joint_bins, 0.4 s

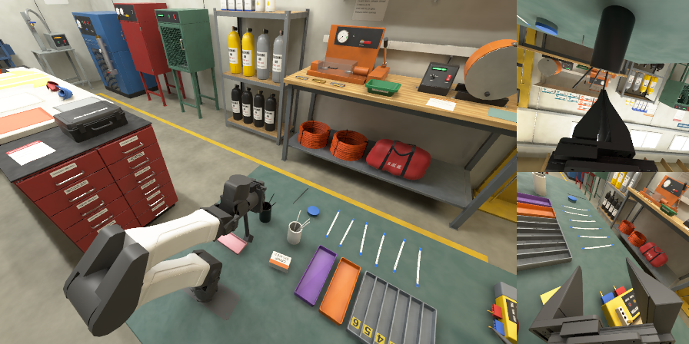R joints -54 18 126 67 20 22, 311 -364 114, 66 69 -30, 71 -43 56, 75. L joints 5 -41 163 -14 94 6, 365 280 109, 95 -2 -31, 0 100 -8, 2. Camera -86 42 656, 67 38 -64, 49 -87 0

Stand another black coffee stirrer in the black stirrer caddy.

128 128 128 128 128 128 255 130 131 137 116 129 129 46
